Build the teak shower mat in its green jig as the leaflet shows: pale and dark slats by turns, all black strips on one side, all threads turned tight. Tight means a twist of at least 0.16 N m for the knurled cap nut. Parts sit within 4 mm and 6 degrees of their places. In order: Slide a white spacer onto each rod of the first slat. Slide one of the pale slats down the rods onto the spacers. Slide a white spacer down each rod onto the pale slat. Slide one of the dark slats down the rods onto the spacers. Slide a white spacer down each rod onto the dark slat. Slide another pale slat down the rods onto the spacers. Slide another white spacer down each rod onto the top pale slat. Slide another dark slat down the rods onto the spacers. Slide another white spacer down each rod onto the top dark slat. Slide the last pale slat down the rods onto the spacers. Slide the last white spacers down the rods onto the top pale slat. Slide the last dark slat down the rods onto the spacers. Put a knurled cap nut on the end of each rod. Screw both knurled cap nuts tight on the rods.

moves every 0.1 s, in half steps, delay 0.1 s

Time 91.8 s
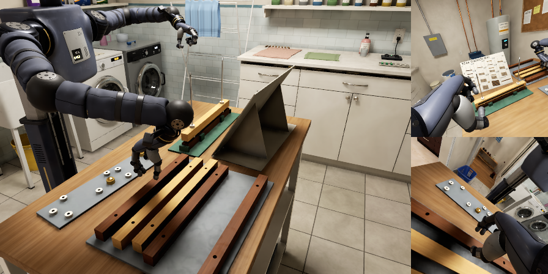C527 R461617423500600500412500547034t515522625i524571626m506571625r490540566l479539559e409554417 L481560592497585447416526548019t517477606i517429607m506456574r490459566l479461559e396532672

R500540500
R500530500
R500520500
R498516501
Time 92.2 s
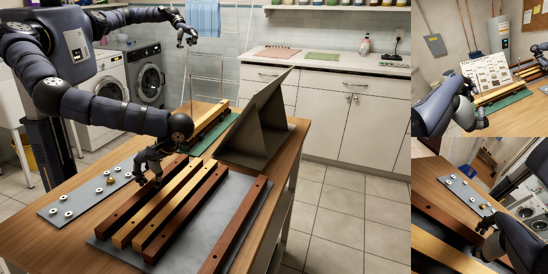C527 R461625423500600500412500547034t515522625i524571626m506571625r490540566l479539559e411557419 L481560592497585447416526548019t517477606i517429607m506456574r490459566l479461559e396532672

hold
hold
hold
Rt500507500i500495500m500495500
hold
